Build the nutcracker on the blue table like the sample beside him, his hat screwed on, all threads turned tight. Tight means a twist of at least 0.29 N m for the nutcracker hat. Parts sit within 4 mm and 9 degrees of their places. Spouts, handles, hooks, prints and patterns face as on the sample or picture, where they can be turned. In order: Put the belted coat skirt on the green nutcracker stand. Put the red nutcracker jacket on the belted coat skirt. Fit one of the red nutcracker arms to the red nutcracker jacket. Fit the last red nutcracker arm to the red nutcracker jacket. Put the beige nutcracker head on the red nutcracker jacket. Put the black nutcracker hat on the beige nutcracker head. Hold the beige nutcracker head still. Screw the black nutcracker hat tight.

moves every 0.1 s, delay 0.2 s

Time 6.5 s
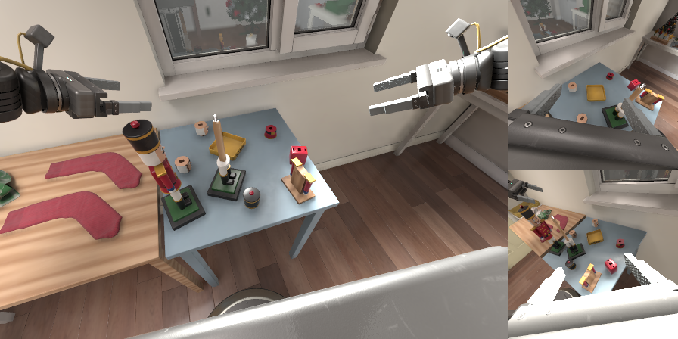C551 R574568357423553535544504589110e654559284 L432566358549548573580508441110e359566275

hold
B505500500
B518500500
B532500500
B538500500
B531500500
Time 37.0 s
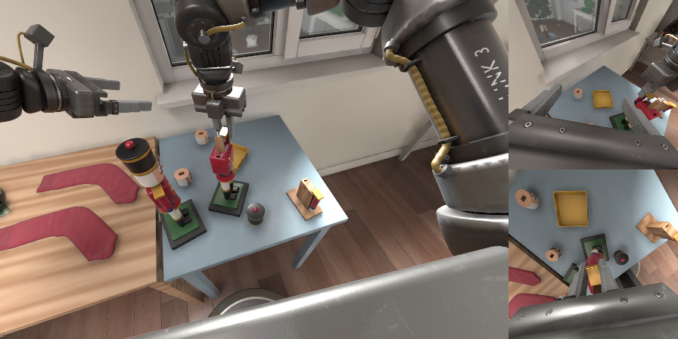C551 R484592352501600503598500478020e541508328 L433566358549548573580508441110e360565275

R500502499
R499505499
R500507499
R500508500
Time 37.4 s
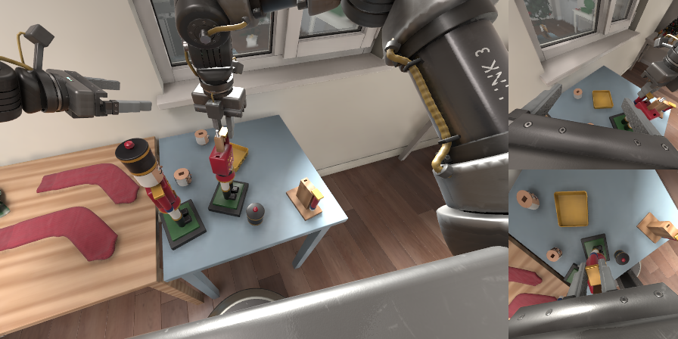C551 R484592352500600503598500478020e541508329 L433566358549548573580508441110e359565275

R501509500
R500508500
R500506500
hold
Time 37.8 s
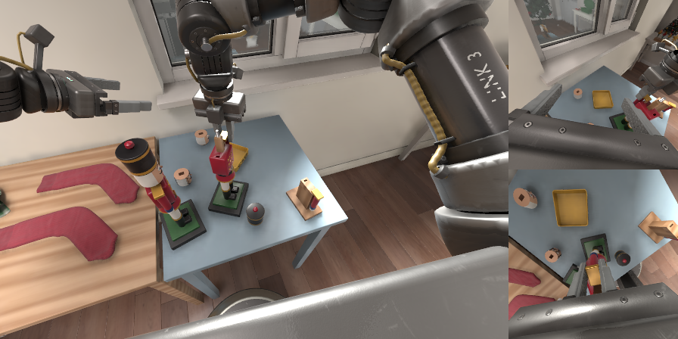C551 R484596352500600503598500478020e541511330 L432566358549548573580508441110e359566275

hold
hold
R500507500
R500511500
R501514500
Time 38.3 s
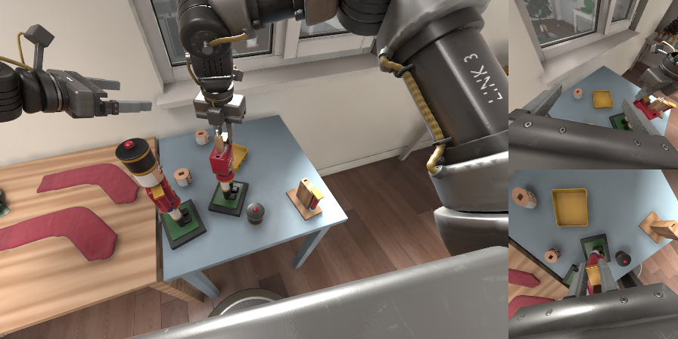C551 R484596352500600503598500478020e541511330 L432566358549548573580508441110e359566275

R501514500
hold
R500512500501500499500
hold
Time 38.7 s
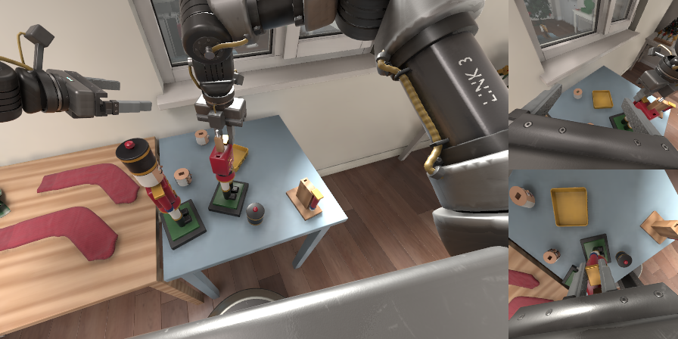C551 R484599352500600503598501478020e541513332 L432566358549548573580508441110e359566275

hold
R500507500
R500502500501500499513
R500501500
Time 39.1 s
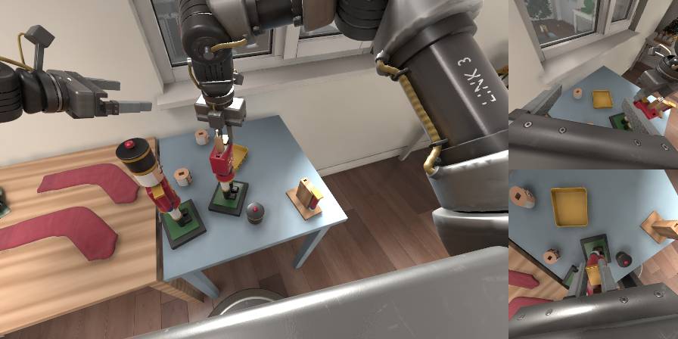C551 R484599352500600503598501478020e541513332 L432566358549548573580508441110e359566275

hold
hold
R501500500500500500500
hold
